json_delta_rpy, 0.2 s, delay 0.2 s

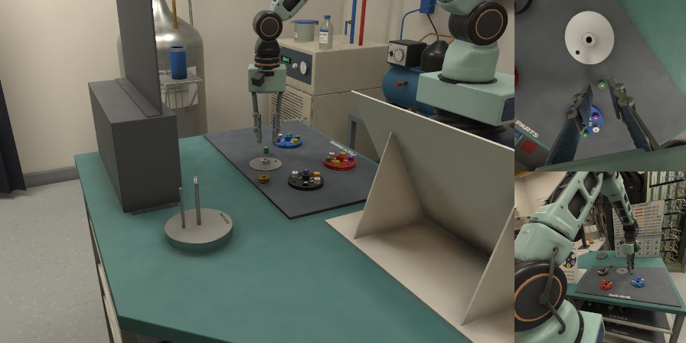R 549 -175 64, 0 -1 -100, 88 -47 0, 29. Base. Camera 1083 847 470, -40 -82 -41, -90 44 0

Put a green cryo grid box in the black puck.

{"arm": {"position": {"x": -0.7, "y": 0.0, "z": 0.4}}}
